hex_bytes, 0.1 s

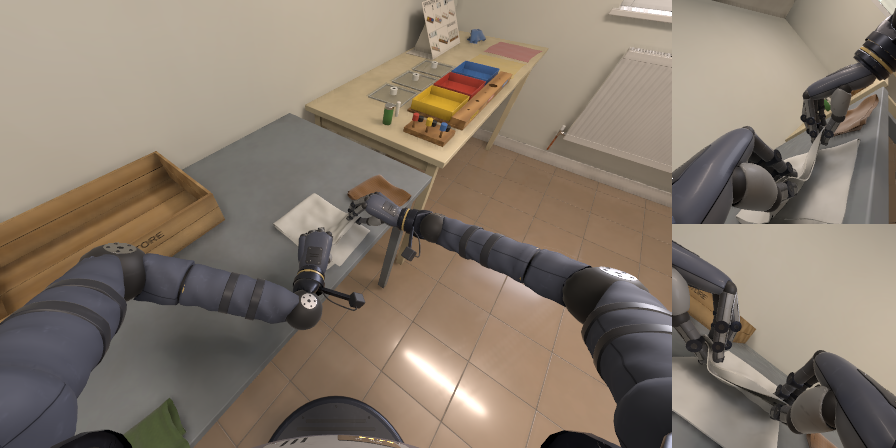R 48 558 492, -63 70 34, -61 -71 34, 1, tips 16 38 126, 23 53 126, 4 54 127, -13 47 122, -28 49 109. L -24 558 405, 8 72 69, -8 70 -71, 0, tips 15 -37 125, 23 -52 126, 3 -50 126, -12 -47 122, -27 -49 109. Base. Head 0 50. Camera 603, 0 77 64, 100 0 0

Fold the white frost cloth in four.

8097BC7FC800800800FFF80080080080080080080080080080080080080080080082D83580B800800800FF2800800800800800800800800800800800800800800800800800800800800
